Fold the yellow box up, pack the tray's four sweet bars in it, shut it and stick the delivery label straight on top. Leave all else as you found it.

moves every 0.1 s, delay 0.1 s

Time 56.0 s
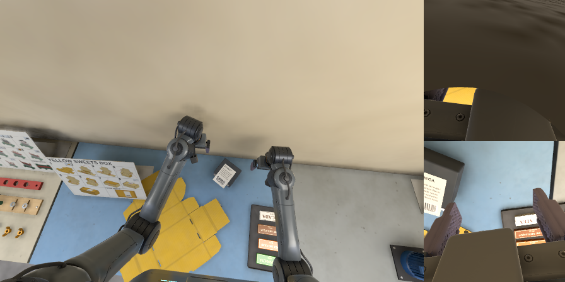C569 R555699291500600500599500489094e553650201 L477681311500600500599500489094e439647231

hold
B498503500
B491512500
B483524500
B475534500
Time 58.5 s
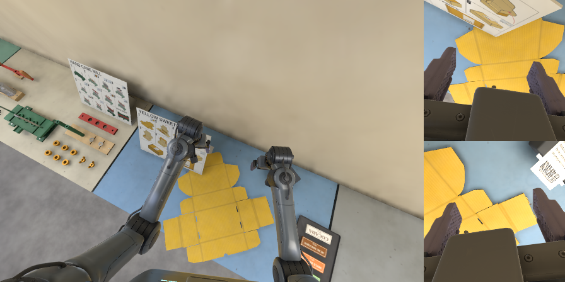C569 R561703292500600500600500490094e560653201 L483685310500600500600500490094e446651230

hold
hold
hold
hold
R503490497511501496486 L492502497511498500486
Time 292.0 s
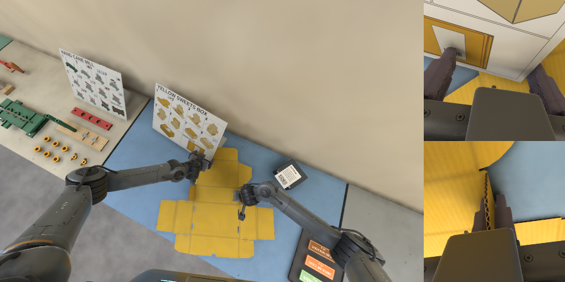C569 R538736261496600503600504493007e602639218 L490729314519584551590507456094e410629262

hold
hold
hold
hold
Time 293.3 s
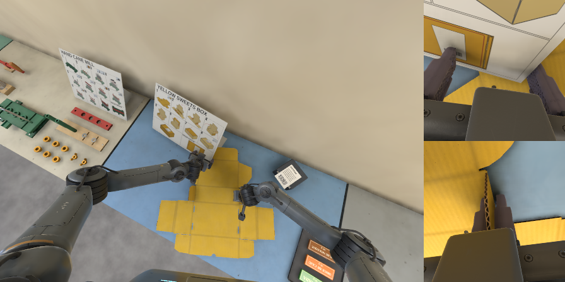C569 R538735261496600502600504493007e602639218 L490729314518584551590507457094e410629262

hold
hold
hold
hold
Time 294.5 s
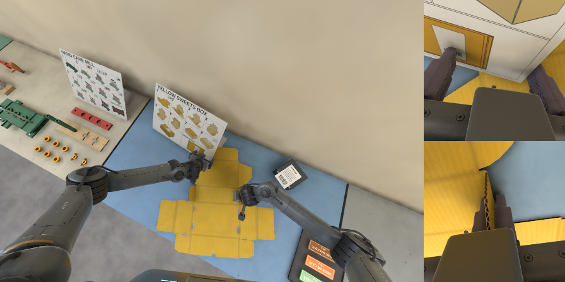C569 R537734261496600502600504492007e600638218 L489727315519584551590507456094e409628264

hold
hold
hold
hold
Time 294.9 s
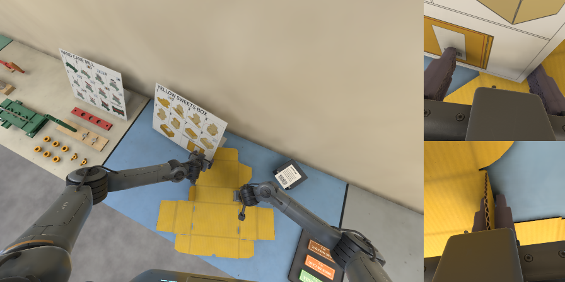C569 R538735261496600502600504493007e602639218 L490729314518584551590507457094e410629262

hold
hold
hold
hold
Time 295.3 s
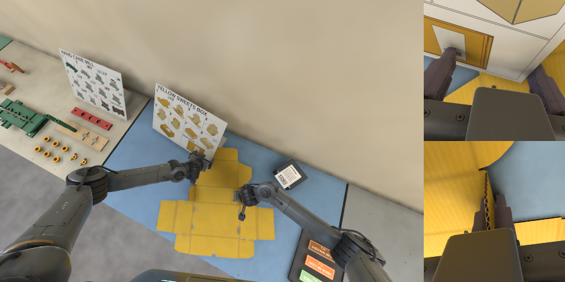C569 R538735261496600502600504493007e602639218 L490729314518584551590507457094e410629262

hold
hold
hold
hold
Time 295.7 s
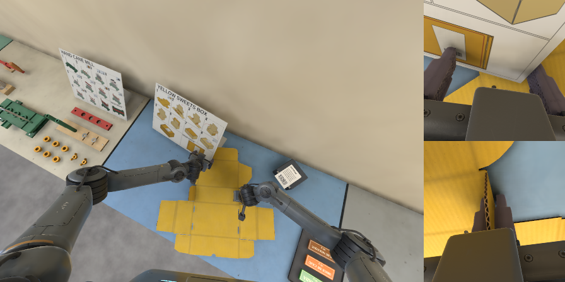C569 R538735261496600503600504493007e602639218 L490729314518584551590507457094e410629262

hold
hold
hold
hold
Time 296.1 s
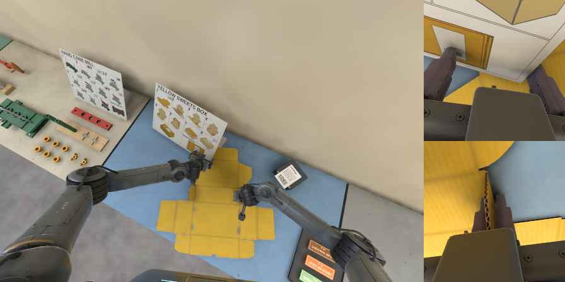C569 R538735261496600502600504493007e602639218 L490729314518584551590507457094e410629262

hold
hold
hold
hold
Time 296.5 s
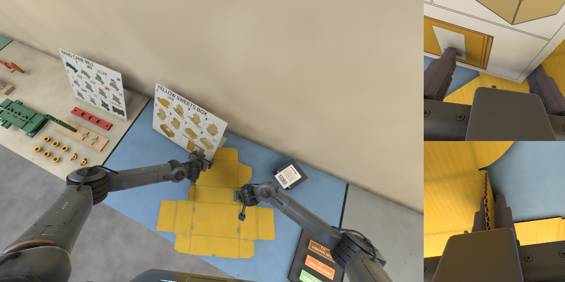C569 R538735261496600502600504493007e602639218 L490729314518584551590507457094e411629262

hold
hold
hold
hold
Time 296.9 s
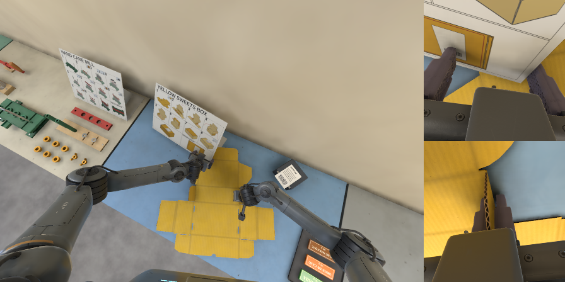C569 R538735261496600502600504493007e602639218 L490728314518584551590507457094e410629262

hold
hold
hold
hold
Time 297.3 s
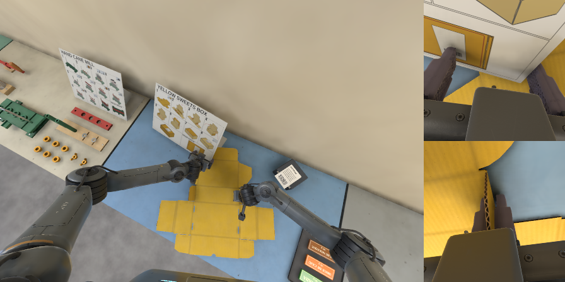C569 R538735261496600502600504493007e602639218 L490728314519584551590507457094e410629262

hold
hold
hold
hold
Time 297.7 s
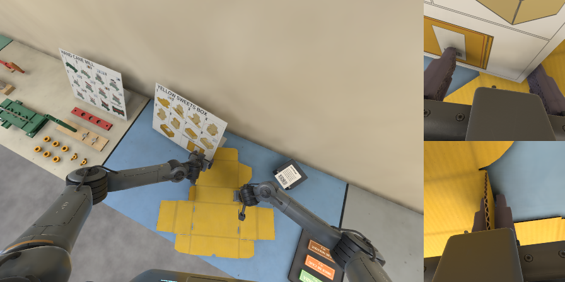C569 R538735261496600502600504493007e602639218 L490728314518584551590507457094e410629262

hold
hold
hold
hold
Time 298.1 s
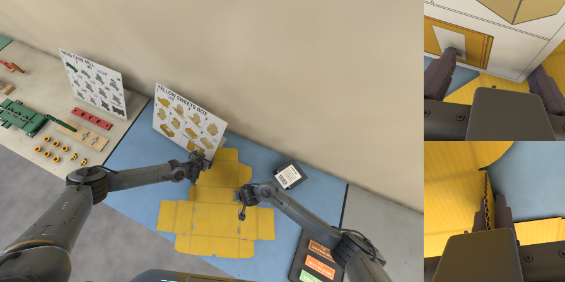C569 R537734261496600502600504492007e600638218 L489727315518584551590507456094e409628264

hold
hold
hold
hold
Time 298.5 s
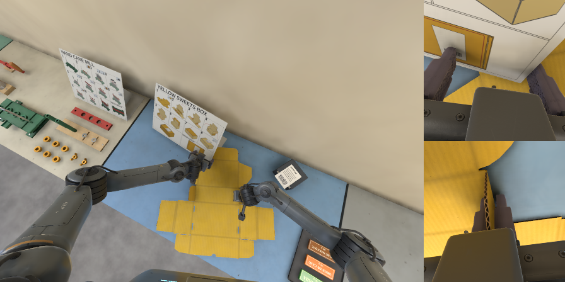C569 R538735261496600502600504493007e602639218 L490728314518584551590507457094e410629262

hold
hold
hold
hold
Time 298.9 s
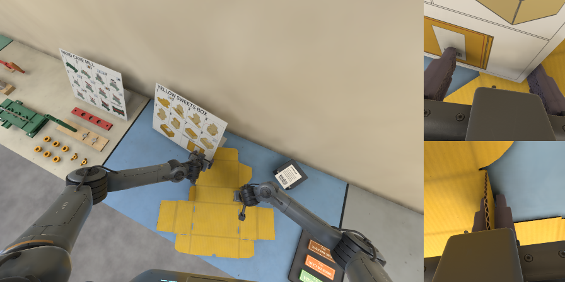C569 R537734261496600502600504492007e600638218 L489727315519584551590507456094e409628264

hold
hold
L485509515
hold
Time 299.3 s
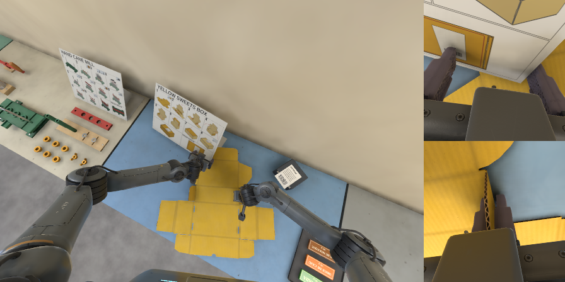C569 R538735261496600502600504493007e602639218 L490728314518584551590507457094e410629262

hold
hold
hold
hold
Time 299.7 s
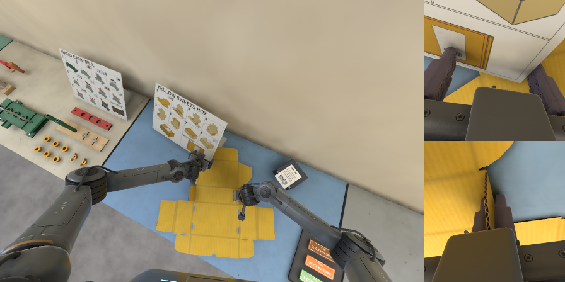C569 R538736261496600502600504493007e602639218 L490728314519584551590506457094e410629262

hold
hold
hold
hold
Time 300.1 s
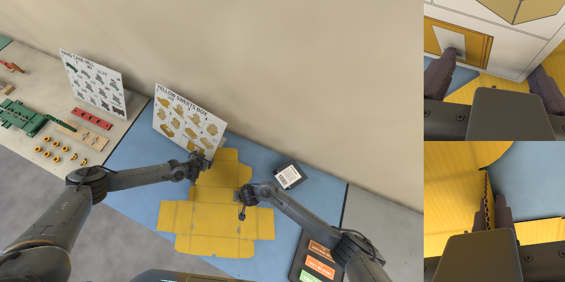C569 R537734261496600502600504492007e600638218 L489727315519584551590507456094e409628264

hold
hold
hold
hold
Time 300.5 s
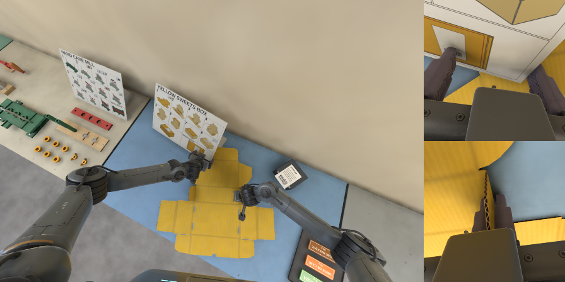C569 R538735261496600503600504493007e602639218 L490728314518584551590507457094e410629262

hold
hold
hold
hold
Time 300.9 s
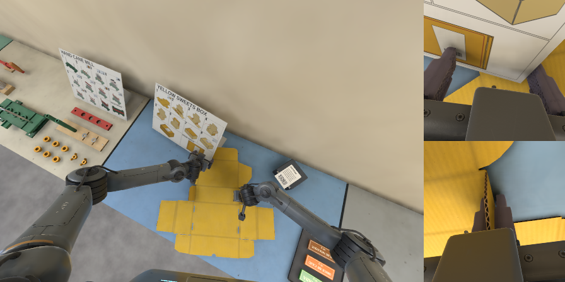C569 R538735261496600502600504493007e602639218 L490728314518584551590507457094e410629262

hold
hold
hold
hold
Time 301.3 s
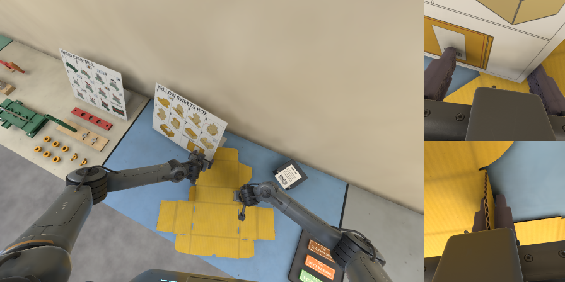C569 R538735261496600502600504493007e602639218 L490728314518584551590507457094e410629262

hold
R514506483
hold
hold
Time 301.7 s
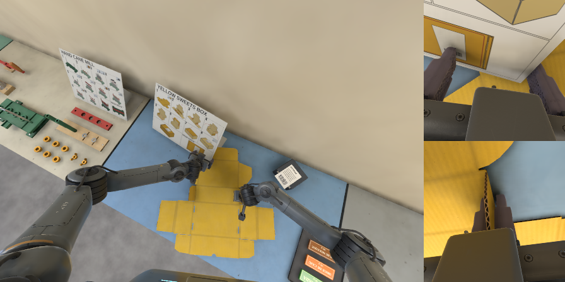C569 R538735261496600502600504493007e602639218 L490728314518584551590507457094e410629262

hold
hold
hold
hold
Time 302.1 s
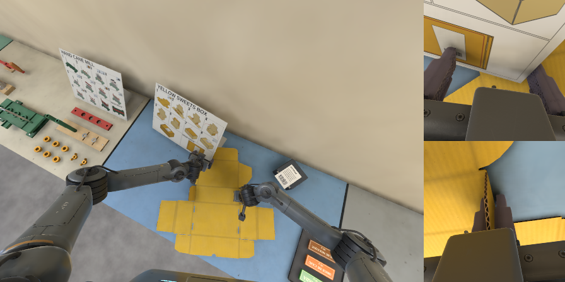C569 R537734261496600503600504493007e600638218 L489727315518584551590507456094e409628264

hold
hold
L486509515
hold
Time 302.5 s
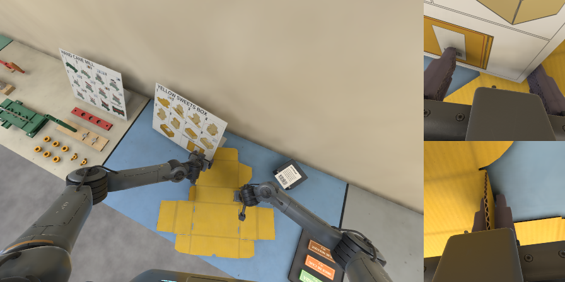C569 R538735261496600503600504493007e602639218 L490728314518584551590507457094e410629262

hold
hold
hold
hold
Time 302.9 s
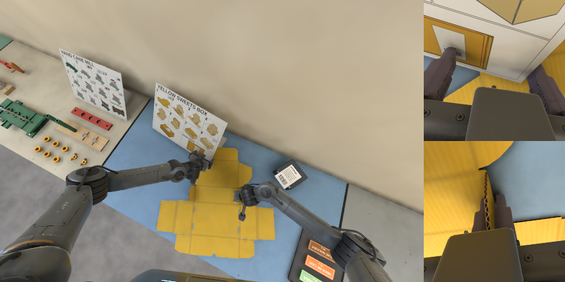C569 R538735261496600502600504493007e602639218 L490728314518584551590507457094e410629262

hold
hold
hold
hold
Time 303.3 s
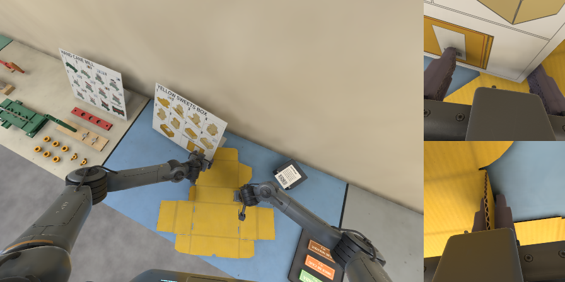C569 R538736261496600502600504493007e602639218 L490728314518584551590507457094e410629262

hold
hold
L486509515
R513507482
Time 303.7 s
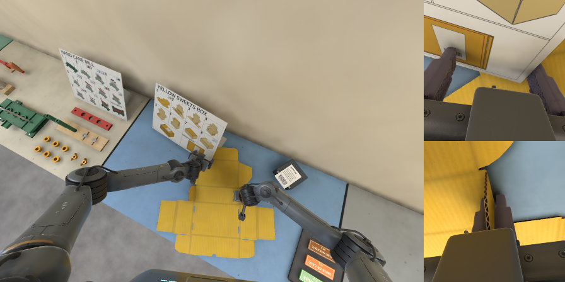C569 R538736261496600502600504493007e602639218 L490728314519584551590507457094e410629262

hold
hold
hold
hold
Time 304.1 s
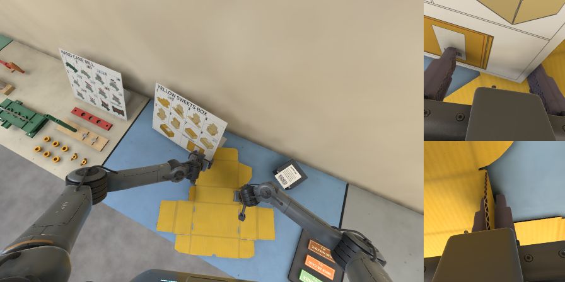C569 R538735260496600502600504493007e602639218 L490728314518584551590507457094e410629262

hold
hold
hold
hold
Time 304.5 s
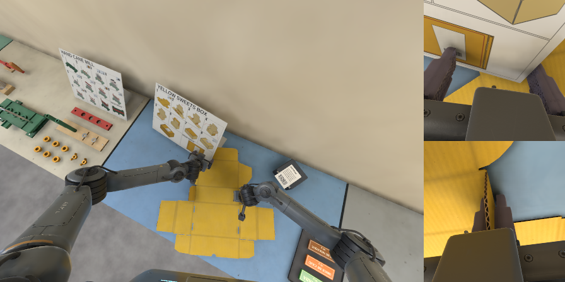C569 R538735260497600502600504493007e602639218 L490728314519584551590506456094e410629262

R514506483
hold
hold
hold
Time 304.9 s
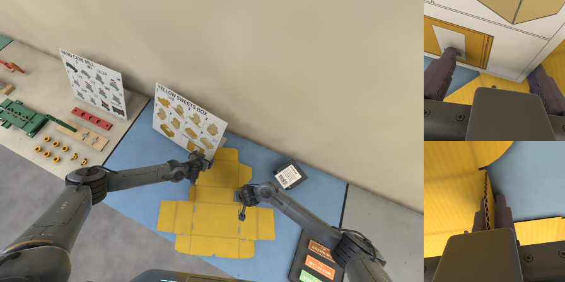C569 R537734261496600502600504492007e600638218 L489727314519584551590507456094e409628264

hold
hold
hold
hold
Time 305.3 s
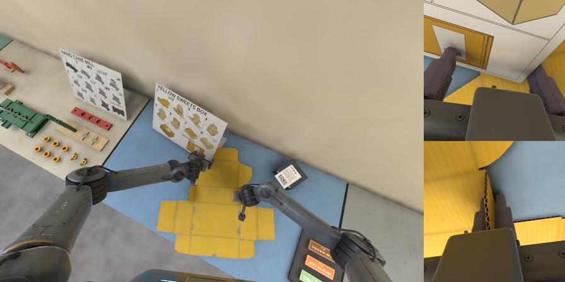C569 R538735260496600502600504493007e602639218 L490728313518584551590507457094e410629262

hold
hold
hold
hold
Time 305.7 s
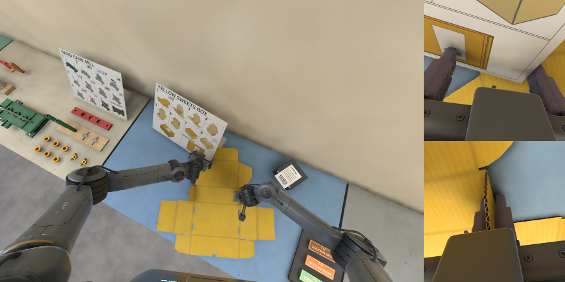C569 R538735260496600503600504493007e602639218 L490728314518584551590507457094e410629262

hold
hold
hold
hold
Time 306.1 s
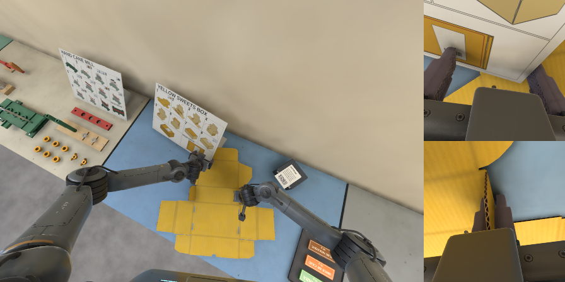C569 R538736260496600502600504493007e602639218 L490729313518584551590507457094e410629262

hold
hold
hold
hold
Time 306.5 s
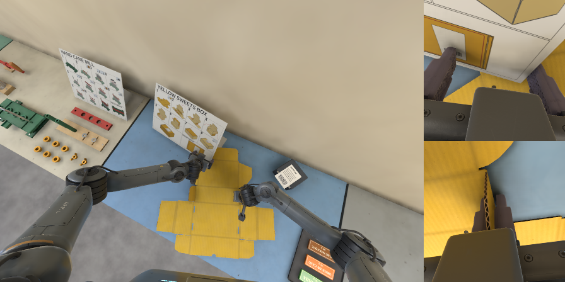C569 R538735260496600502600504493007e602639218 L490728313518584551590507457094e410629262

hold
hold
R513506483
hold
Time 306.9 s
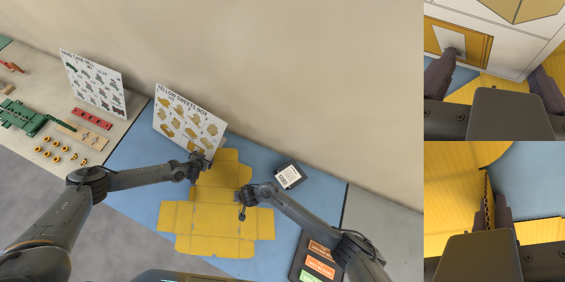C569 R538735260497600502600504493007e602639218 L490729313518584551590507457094e410629262

hold
hold
hold
hold
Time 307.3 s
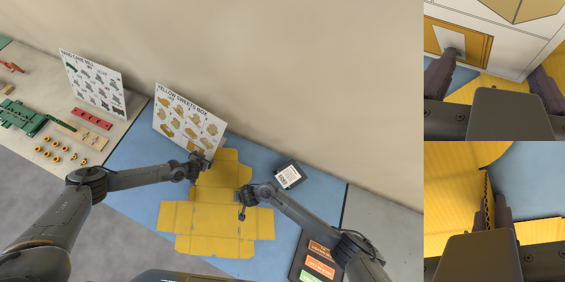C569 R538735260496600502600504493007e602639218 L490729313518584551590507457094e410629262

hold
hold
L487508516
hold
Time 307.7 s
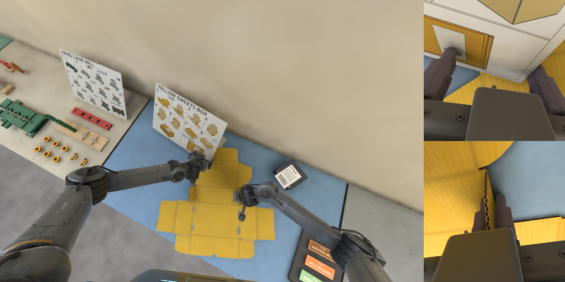C569 R538735260497600502600504493007e602639218 L490729313518584551590507457094e410629262

hold
hold
hold
hold
hold
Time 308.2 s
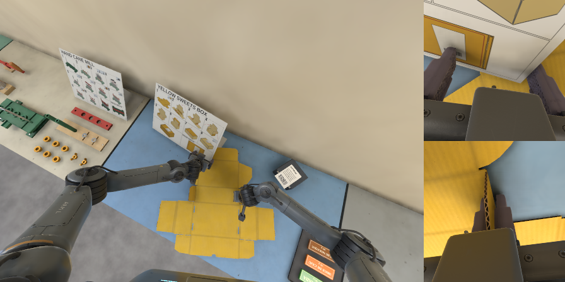C569 R538735260497600502600503493007e602639218 L490729313518584551590507457094e410629262

hold
hold
hold
hold
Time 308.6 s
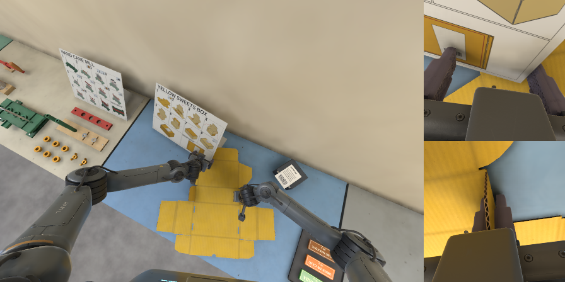C569 R538735260497600502600504493007e602639218 L490728313518584551590507457094e410629262

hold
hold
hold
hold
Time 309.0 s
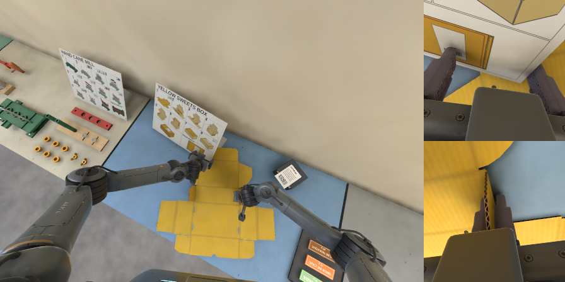C569 R538735260497600502600504493007e602639218 L490729313518584551590507457094e410629262

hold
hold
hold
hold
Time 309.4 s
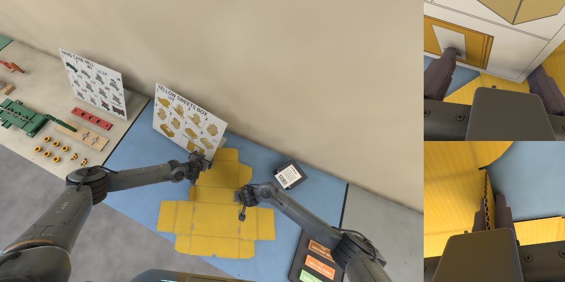C569 R537734261496600502600504492007e600638218 L489727314518584551590507456094e409628264

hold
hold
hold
R513507483
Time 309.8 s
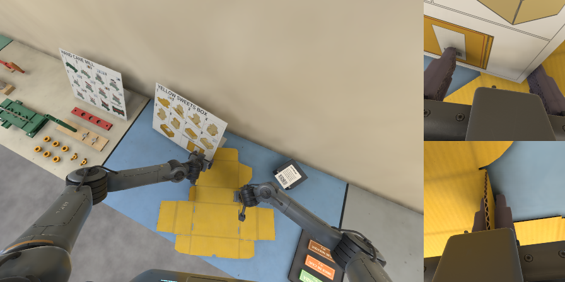C569 R538735260497600502600504493007e602639218 L490729313518584551590507457094e410629262

hold
hold
hold
hold
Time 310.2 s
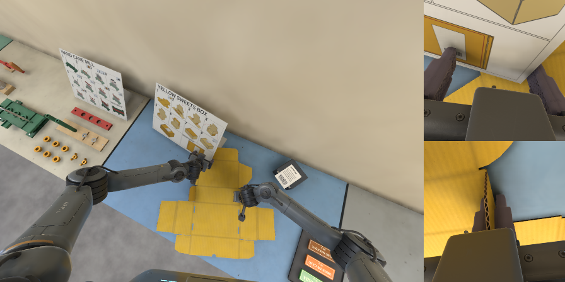C569 R538735260497600502600504493007e602639217 L490729313518584551590507457094e410629262

hold
hold
hold
hold
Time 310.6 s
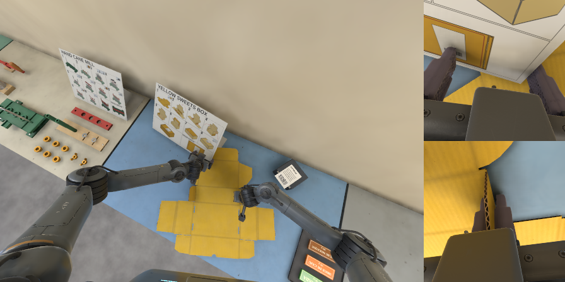C569 R538735260497600503600504493007e602639217 L490728313517584551590508457094e411629262

hold
hold
hold
R514506483
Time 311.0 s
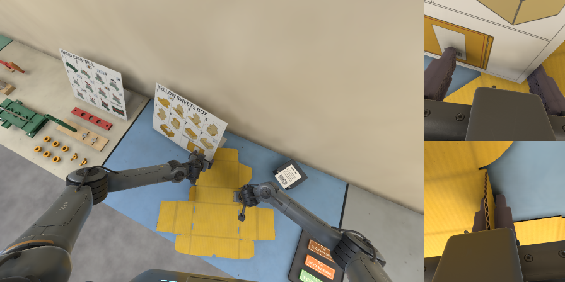C569 R538735260497600502600504493007e602639218 L490729313517584551590508457094e410629262

hold
hold
hold
hold
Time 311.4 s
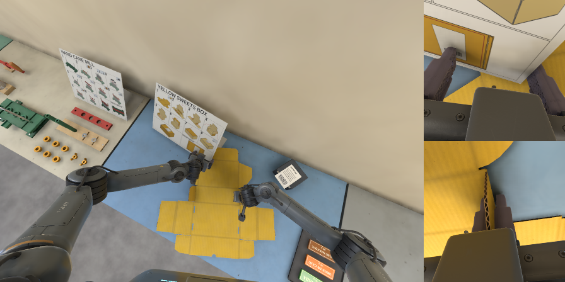C569 R538735260496600502600504493007e602639217 L490729313518584551590507457094e410629262

hold
L487508516
hold
hold
hold
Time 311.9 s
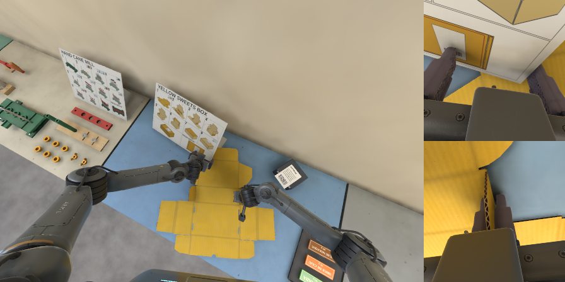C569 R538735260496600502600504493007e602639217 L490728313518584551590507457094e410629262

R513507483
hold
hold
hold
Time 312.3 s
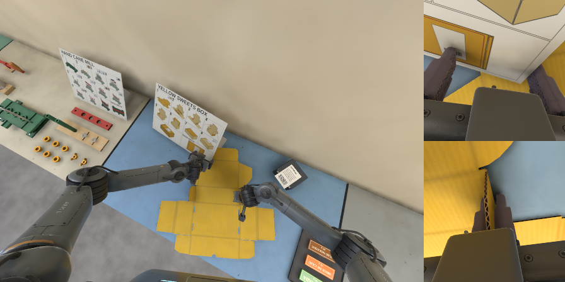C569 R538735260496600502600504493007e602639217 L490729313517584551590507457094e410629262

hold
hold
hold
hold
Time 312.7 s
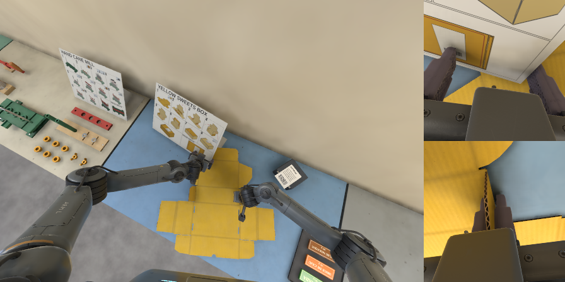C569 R538735260497600503600504493007e602639217 L490728313518584551590507457094e410629262

hold
hold
R513507483 L487508516
hold
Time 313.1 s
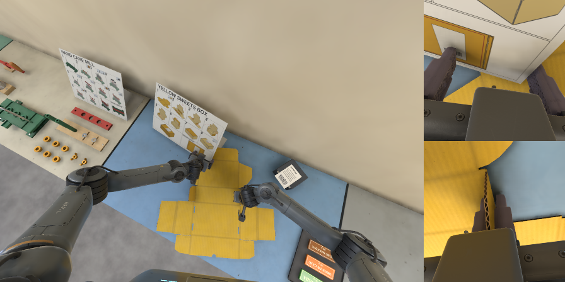C569 R538735260497600503600504493007e602639217 L490728313517584551590508457094e411629262

hold
hold
hold
hold
